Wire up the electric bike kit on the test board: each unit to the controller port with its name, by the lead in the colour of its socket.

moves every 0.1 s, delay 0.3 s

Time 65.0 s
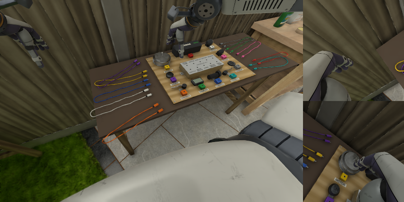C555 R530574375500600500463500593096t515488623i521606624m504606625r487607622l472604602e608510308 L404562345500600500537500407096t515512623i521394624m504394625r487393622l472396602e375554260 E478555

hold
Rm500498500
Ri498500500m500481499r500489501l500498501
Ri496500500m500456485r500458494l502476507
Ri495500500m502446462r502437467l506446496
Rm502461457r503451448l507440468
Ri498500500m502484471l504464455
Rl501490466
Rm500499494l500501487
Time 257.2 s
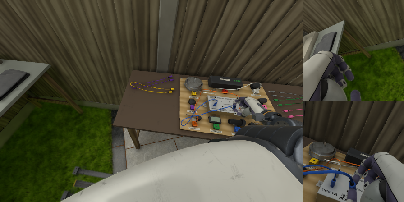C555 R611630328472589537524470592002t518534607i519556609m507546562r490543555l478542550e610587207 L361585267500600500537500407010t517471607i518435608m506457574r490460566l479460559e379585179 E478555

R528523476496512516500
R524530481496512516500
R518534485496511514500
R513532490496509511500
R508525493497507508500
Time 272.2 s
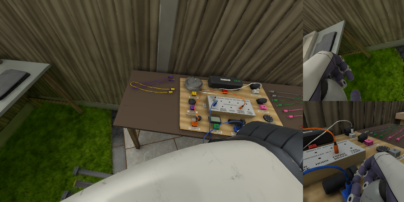C555 R629659313482571568585475547000t519550595i519553607m506545563r490542557l478541551e576610201 L361585267500600500537500407010t517471607i518435608m506457574r490460566l479460559e379585180 E478555

Rt502507502i506477480
R499499500500500500500t502507500i506476477
Rt502507500
hold
hold
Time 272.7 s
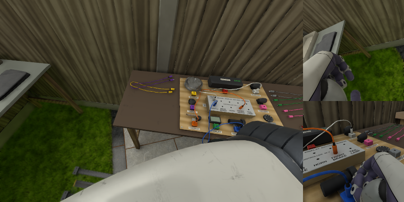C555 R630659314482571568585476548000t520559593i520549607m506545562r490543556l478541551e576610202 L361585267499600500537500407010t517471607i518435608m506457574r490460566l479460559e379585179 E478555

Ri506476477
hold
R500500500
hold
hold
Ri506477477
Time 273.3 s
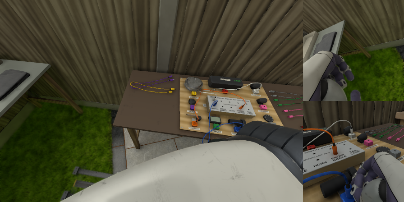C555 R630658314482571568585476547000t520558592i520548607m506545562r490543556l478541551e576610202 L361585267500600500537500407010t517471607i518435608m506457574r490460566l479460559e379585179 E478555

R500500500t502507501
Ri506478477
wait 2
Rt502506501
Rt501503502i505481480m500500501r500500501l500500501
Rt499492509i502494492m500499505r500499502l500500503
Rt498478513i499511500m500499508r500498505l501498507
Rt498474514i498517502m500499509r500498508l500498504
Rl500499502
Rt499485507m500499503r500500504l500500502
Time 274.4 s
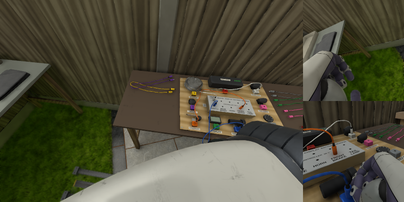C555 R631659314482571568585476548000t520556592i520548606m507544566r490542558l478541553e577610202 L361585267500600500537500407010t517471607i518435608m506457574r490460566l479460559e379585179 E478555

Rt500489505m500500502r500500502
Rt501492504
R495501503l501500501
R492503504i500499500
R490503506499500501500t503495503l500500501e493506503
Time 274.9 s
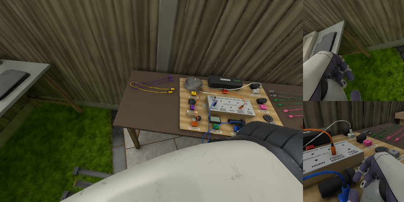C555 R631658313482571568585476547006t516533604i518564608m507543574r490540566l478540558e577610202 L361585267500600500537500407010t517471607i518435608m506457574r490460566l479460559e379585179 E478555

R492500507
R493498508t505494505i500499500
R494498507t506493505
Rt508493505
hold
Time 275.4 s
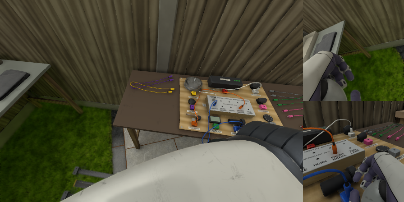C555 R629658314482572567585477548006t514533603i518563608m507544574r490540566l478540559e576610202 L361584267499600500537501407010t517471607i518435608m506457574r490460566l479460559e379585180 E478555

Rt509495504
Rt499503500
Rt496505498
R502500498
R502500499
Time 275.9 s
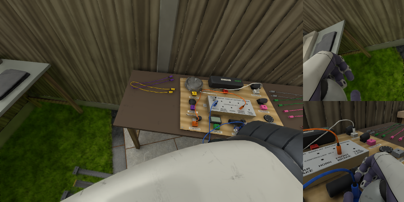C555 R629658315481572567585477548012t522526608i518563608m507544574r490540566l478540559e575611202 L361585267500600500537500407010t517471607i518435608m506457574r490460566l479460559e380585179 E478555

hold
R501500500t499502499
hold
hold
R502499497t499501499i500495499
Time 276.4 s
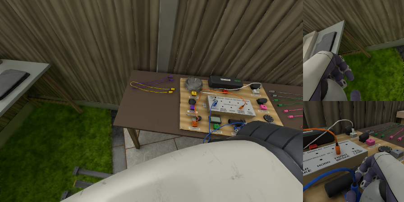C555 R629658315482572567585477548008t518530607i518563608m507544574r490540566l478540559e575611203 L361585267500600500537500407010t517471607i518435608m506457574r490460566l479460559e379585179 E478555

R502499496
R502499496t499500500i500495500
R502500498i500495500
Ri501495500
Ri501495500
Rt500503499i500499499
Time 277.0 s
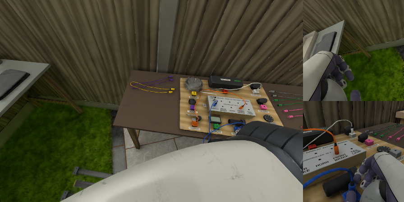C555 R629658314482572567585477548006t518530607i518558608m507543574r490540566l478540559e576610202 L361585267500600500537500407010t517471607i518435608m506457574r490460566l479460559e379585179 E478555

R499499501t500506497i500498497m500500498r500500498l501500499
Rt501508496i501495496m500500497r500500497l501500497
R501498501m500500497r500500497
Rm500500497r500500497l501500498
Rm500500497r500500497l501500498
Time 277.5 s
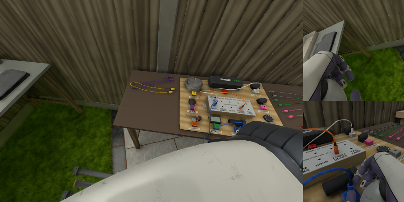C555 R629658313481572567585477548003t518532607i519556608m507544573r490540565l479540559e576610201 L361585267500600500537500407010t517471607i518435608m506457574r490460566l479460559e379585179 E478555

Rm500500497r500500497l500500498
Rm500500497r500500497l500500498
hold
Rt500502498i501497498r500500499
R501499502t500499500i500499500m500500502r500500501l500500501
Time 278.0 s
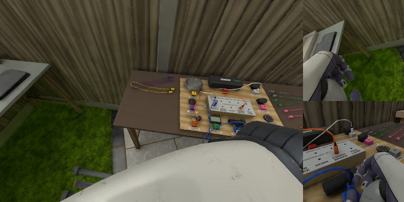C555 R629658313481572567585477548002t518532607i519556608m507544568r490540560l479540555e576610201 L361585267500600500537500407010t517471607i518435608m506457574r490460566l479460559e379585179 E478555

R501500502t500498500i500502500m500500502
R500500501t500496500i499505500r500500501
R500495497e506492494
R502487489t500499500i499505500m500500501r500500501l501500501e509481486
R504478482500499498500t500502499m500500503r500500502l500500502e511473480
R504470480499497497500t500503499m500500504e510470479
R502465487497494494500m500500504r500500502l500500502
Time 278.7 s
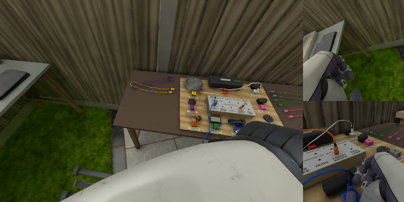C555 R629657313481571567585477548008t518528607i518560608m507544569r490540560l479540555e577609200 L361585267500600500537500407010t517471607i518435608m506457574r490460566l479460559e379585179 E478555

R497462498494491490500r500500502l500500502
R491465510493488487500r500500502
R485468518492487486500r500500502l500500502
R479474526493487486500
R473480535493488486500r500501501
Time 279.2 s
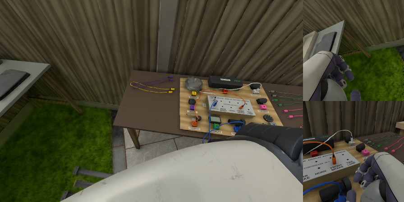C555 R630643307483576563579472555007t518531606i518563608m507543574r491540563l478540557e581597192 L361585267500600500537500407010t517471607i518435608m506457574r490460566l479460559e379585179 E478555

R469485542493489487500
R466490545493490488500e515529537
R465493547494490489500
R465495546494491489500
R464494547495491489500
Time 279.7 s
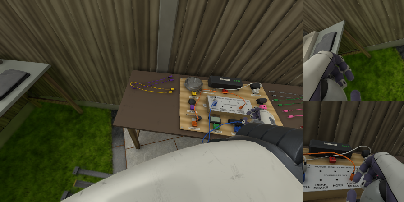C555 R619631320490586550558464573007t518531606i518563608m507544574r491540566l478540559e585604200 L361585267500600500537500407010t517471607i518435608m506457574r490460566l479460559e379585179 E478555

R463495547494490489500
R463495547494490489500
R464496547494490489500e509518563
R464497546494491490500
R463499547494491490500
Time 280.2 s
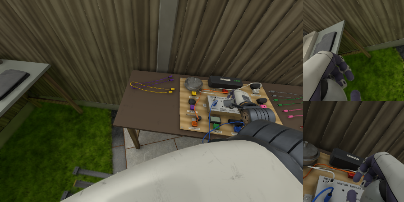C555 R602628342500592539538463585007t518531606i518563608m507544574r491540566l478540559e592617223 L361585267500600500537500407010t517471607i518435608m506457574r490460566l479460559e379585179 E478555

R464501546494491490500
R464502546495490490500
R464503547495490490500
R464504546495491490500
R464505546495491490500
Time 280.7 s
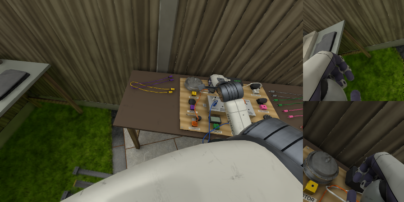C555 R585628365512595530518468593007t518531606i518563608m507544574r491540566l478540559e596623255 L361585267500600500537500407010t517471607i518435608m506457574r490460566l479460559e379585179 E478555

R463505546495491490500
R464506546495491490500
R464506545495491490500
R465509544494491490500
R466512542494491491500
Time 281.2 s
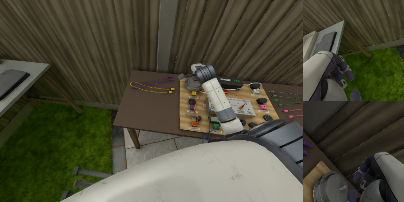C555 R568630388524594524497476597007t518531606i518563608m507544574r491540566l478540559e592621284 L361585267500600500537500407010t517471607i518435608m506457574r490460566l479460559e379585179 E478555

R469519538495491491500
R474527531496491491500
R480534524496491491500
R486539517496492492500
R490539512496493493500
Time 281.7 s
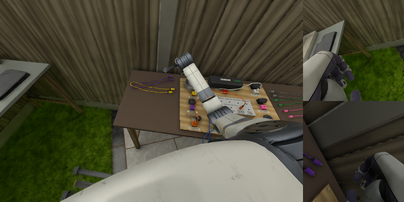C555 R552635409537591519480488597007t518531606i518563608m507544574r491540566l478540559e578615307 L361585267500600500537500407010t517471607i518435608m506457574r490460566l479460559e379585179 E478555

R492534508497494495500
R494523506498496497500
R497512502499498498500
hold
hold
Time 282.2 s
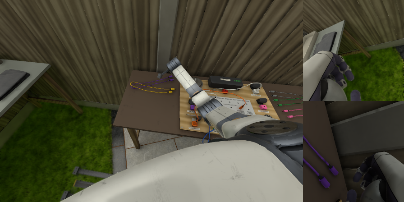C555 R546651418547586518467499594007t518531606i518563608m507544574r491540566l478540559e568612313 L361585267500600500537500407010t517471607i518435608m506457574r490460566l479460559e379585179 E478555

hold
hold
R499500501
R498500502
hold
hold
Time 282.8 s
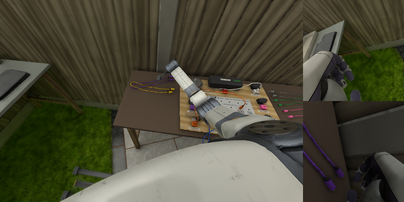C555 R545654419548586518465500594007t518531606i518563608m507544574r491540566l478540559e567612314 L361585267500600500537500407010t517471607i518435608m506457574r490460566l479460559e379585179 E478555

hold
R500505498502501496500t500498500i500501499
R500511497503502491500
R500518495504503485500
R500521496506504482500
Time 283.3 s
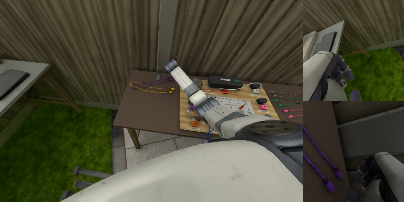C555 R544654419548586518465500594007t518531606i518563608m507544574r491540566l478540559e566612314 L361585267500600500537500407010t517471607i518435608m506457574r490460566l479460559e379585179 E478555

R499522495506504483500
R500520496505504486500
R501517497503503490500
R500515499502501495500
R500512501
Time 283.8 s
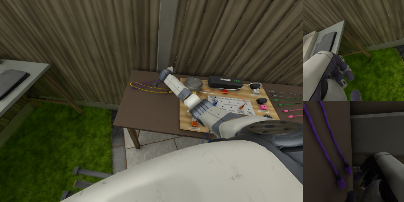C555 R545662418567571521470500595009t518530606i518564607m507544574r491540566l478540559e560614313 L361585267500600500537500407010t517471607i518435608m506457574r490460566l479460559e379585179 E478555

R499510503
hold
R499504501
Ri500501501
hold
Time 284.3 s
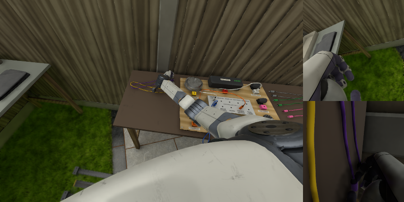C555 R546668418574564521472500596009t517530606i518564607m507544574r491540566l478540559e555614314 L361585267500600500537500407010t517471607i518435608m506457574r490460566l479460559e379585179 E478555

hold
hold
Rt501505501i500496501
hold
Rt501504500i501495500
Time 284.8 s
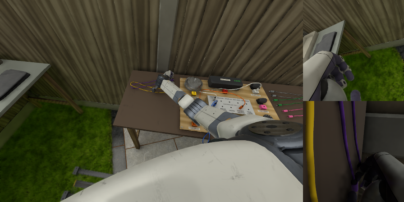C555 R545668418574564522472499596009t516530606i518564607m507544574r491540566l478540559e554614315 L361585267500600500537500407010t517471607i518435608m506457574r490460566l479460559e379585180 E478555

Rt501502500i501494500
Rt501502500
Rt501498500i501494500
Rt501508495i502489494m499500499r499500499l501500499
Rt503520487i505481485m500500497r499500497l501500498
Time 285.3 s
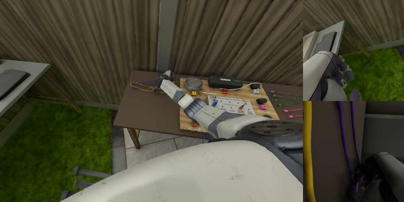C555 R545668418574564522472499596003t517534607i518561608m507544574r491540566l478540559e554613315 L361585267500600500537500407010t517471607i518435608m506457574r490460566l479460559e379585179 E478555

Rt504528480i506476479r500500497l501500497
Rm500500497r500500497
R502503499t505529479i507473478m500500497r500500497l500500498
R502500499m500500497r500500497l500500498
R502495499m500500497r500500497l500500498
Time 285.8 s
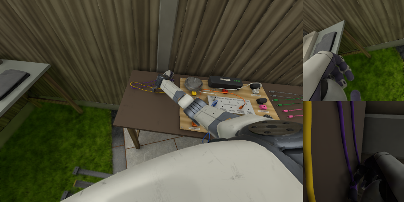C555 R545668418574564522472499596001t517534606i518558608m507544571r490540563l479540557e554613315 L361585267500600500537500407010t517471607i518435608m506457574r490460566l479460559e379585179 E478555

R502489499
R500483500t503525481i506475480m500500497r500501497l500501498
R500481500t502521485i505478484m500500497l500501498
R500484500t501517489i504482488m500500497r500501497l500501498
R500491500t501514491i503485491m500500497l500501498
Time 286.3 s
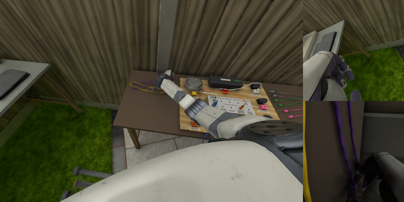C555 R545666418574564521472500596001t518535607i518558609m507544567r490540559l479540554e556614314 L361585267500600500537500407010t517471607i518435608m506457574r490460566l479460559e379585179 E478555

Rm500501498r500501499
hold
hold
R502489497500502505500r499502500
R504477493501503510500
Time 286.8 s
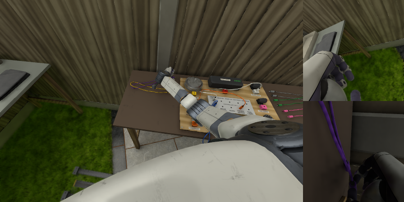C555 R545660418574564521472500596001t518535607i518558609m507544562r490541556l478542551e558614314 L361585267500600500537500407010t517471607i518435608m506457574r490460566l479460559e379585179 E478555

R508464488501505515500
R509460485501505518500e526504490
R511461482501506520500t501515490i503484489e526503489
R512468479501507519500t502518488i504482487m500500501e524505486
R513476475500507519500t502521486i504479485
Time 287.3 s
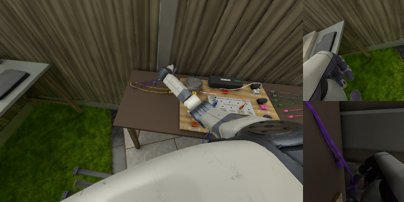C555 R546653415567572520476496597001t518535607i518558609m507545562r490543556l478542551e563615311 L361585267500600500537500407010t517471607i518435608m506457574r490460566l479460559e379585179 E478555

R514481473501507520500t503523484i505477482
R516486470501507520500t504526481i506475479
R517490469501507520500t504528478i506473476
R518494468500506520500i507473477
R518496467501506519500
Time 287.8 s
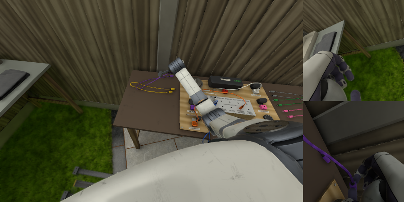C555 R551638404541590515489488599001t518535607i519558609m507545563r490543556l478542551e575618303 L361585267500600500537500407010t517471607i518435608m506457574r490460566l479460559e379585179 E478555

R518498466501507519500t503525482i506475480m500501499r500500499
R518499466501507520500t502521485i505478484m500501498l500501499
R518501466500506520500t502517489i504482488r500501498
R518503465500506520500t501513491i503485490r500501499
R518505465501506520500m500500501
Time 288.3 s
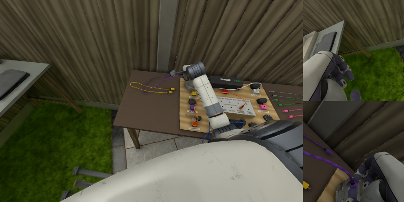C555 R559635388510598515505484599001t518535607i518558609m507545563r490543556l478542551e583624286 L361585267500600500537500407010t517471607i518435608m506457574r490460566l479460559e379585179 E478555

R518507465501507519500t501515490i503484489r500500501l501499501
R518509465501507519500t501513492i502485490
R517510465501506520500
R517512466501506520500
R517515467501506520500
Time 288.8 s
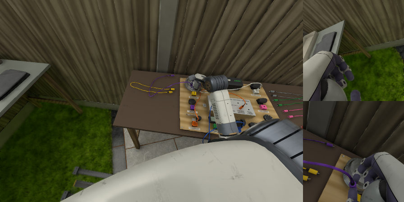C555 R566637370478596517521487597002t517535606i519558609m507546562r490544555l478542550e585628264 L361585267500600500537500407010t517471607i518435608m506457574r490460566l479460559e379585179 E478555

R516519470501506519500e496494457
R514523473501506518500e505489459
R510522480500505515500e507489468
R507519485500504512500e508490477
R504511493t502515492e505493488
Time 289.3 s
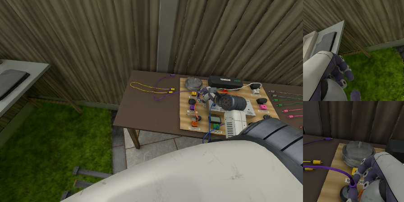C555 R573643354449583523534495594002t517535606i519558609m507546562r490544556l478542551e583628241 L361585267500600500537500407010t517471607i518435608m506457574r490460566l479460559e379585179 E478555

R502505497e504497495
R500501500t503517490i503482488r500499500
Rt502514492i502485490
hold
hold
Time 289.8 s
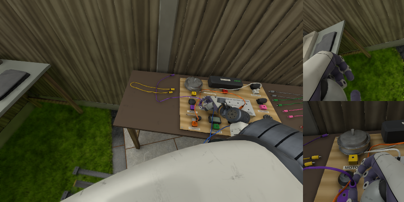C555 R576650348438574527540500592002t517535606i519558609m507546562r490544556l478542551e586624231 L361585267500600500537500407010t517471607i518435608m506457574r490460566l479460559e379585179 E478555

hold
R492506504498500501500
R484511507495500501500
R482514507495500500500
R486513506496500500500e500502507
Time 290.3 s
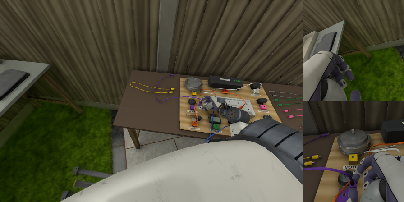C555 R576650348438574527540500592002t517535606i520558609m507546562r490543556l478542551e586624231 L361585267500600500537500407010t517471607i518435608m506457574r490460566l479460559e379585179 E478555

R493512503e507497503
R498509501499500500500e510495500
R500508499e506497499
R501506500
R500506499t503516491i502483489
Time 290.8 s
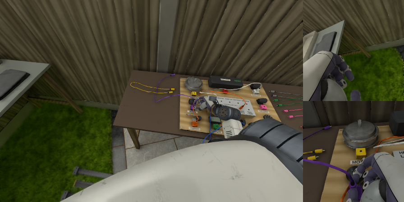C555 R570656351438575522540506592002t517535606i520558609m507546562r490543556l478542551e585626235 L361585267500600500537500407010t517471607i518435608m506457574r490460566l479460559e379585179 E478555

R499504499t503519489i502481487
Rt504522487i504478485
Rt504524484i505476482
Rt505527481i506474479
Rt505529478i507472476
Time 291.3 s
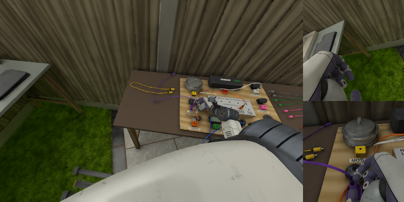C555 R570658351438575522540506591002t517535606i519558609m507546562r490543556l478542551e587625235 L361585267500600500537500407010t517471607i518435608m506457574r490460566l479460559e379585179 E478555

R500503498500500500500
R500504498500501500500
R500505498500503500500
R499507498500505499500e490503494
R499508498500508499500e491502492
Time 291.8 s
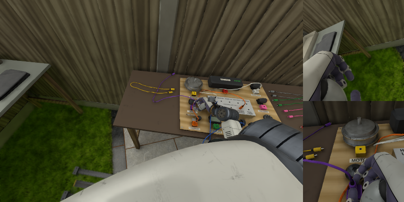C555 R570658351438575522540506592002t517536606i518559609m507546562r490543556l478542551e587625235 L361585267500600500537500407010t517471607i518435608m506457574r490460566l479460559e379585179 E478555

R499509498499510500500e491501491
R499509498499512501500e488502491
R499508498499513500500e485503492
R498507498499513500500e483504492
R499507498499510500500e486503494
